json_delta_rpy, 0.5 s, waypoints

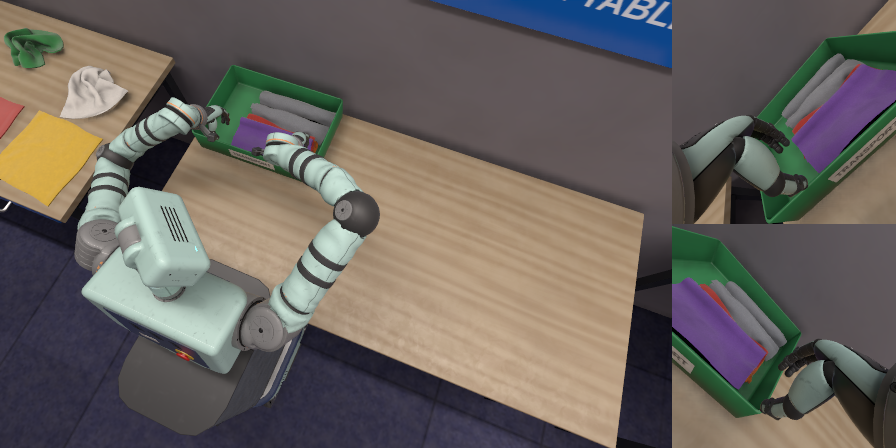R 570 -60 166, -1 0 -100, 100 3 -1, 43, tips 12 12 105, 18 68 105, 4 68 105. L 559 194 162, -1 0 -100, -100 -3 1, 44, tips 13 -11 104, 18 -68 106, 3 -68 105. Base. Camera 91 -382 1122, 31 13 -94, 39 -92 0

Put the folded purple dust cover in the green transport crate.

{"right": {"position": {"x": -46.6, "y": -88.7, "z": 17.1}, "rotation": {"roll": -0.3, "pitch": 2.2, "yaw": -0.4}, "grip": 1.00, "thumb": {"thumb_x": 0.0, "thumb_y": -22.0, "thumb_z": -1.4}, "index": {"index_x": 0.1, "index_y": 21.8, "index_z": -0.9}, "middle": {"middle_x": 0.0, "middle_y": 21.4, "middle_z": 0.1}}, "left": {"position": {"x": -51.3, "y": 9.9, "z": 16.2}, "rotation": {"roll": -0.2, "pitch": 3.1, "yaw": 0.1}, "grip": 1.00, "thumb": {"thumb_x": -0.1, "thumb_y": 21.3, "thumb_z": -0.9}, "index": {"index_x": 0.1, "index_y": -21.4, "index_z": -0.8}, "middle": {"middle_x": 0.0, "middle_y": -21.7, "middle_z": 0.0}}, "base": {"forward": 0.1, "left": 0.2, "turn_left": 0.0}}
